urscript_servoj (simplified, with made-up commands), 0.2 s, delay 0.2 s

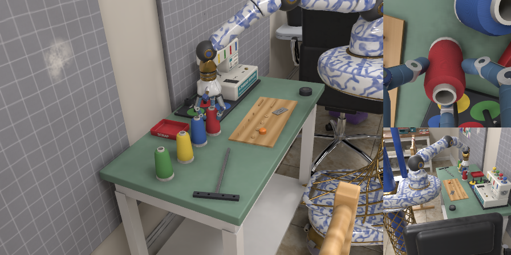R joints -40 71 3 52 -3 57 52, 529 408 820, 0 0 -100, 99 -16 0, 44, tips 0 -32 146, 24 14 146, -25 15 146. Torso joints 585. Base. Camera -97 1457 1470, 49 -71 -50, -85 -52 -10
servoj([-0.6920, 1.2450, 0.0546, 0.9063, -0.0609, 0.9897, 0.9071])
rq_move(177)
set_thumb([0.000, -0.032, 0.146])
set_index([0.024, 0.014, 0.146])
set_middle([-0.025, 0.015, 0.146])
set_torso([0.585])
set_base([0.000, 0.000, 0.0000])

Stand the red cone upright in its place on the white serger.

rq_move(212)
set_thumb([0.000, -0.012, 0.138])
set_index([-0.002, -0.001, 0.132])
set_middle([0.002, -0.001, 0.132])
set_base([0.000, 0.000, -0.0003])
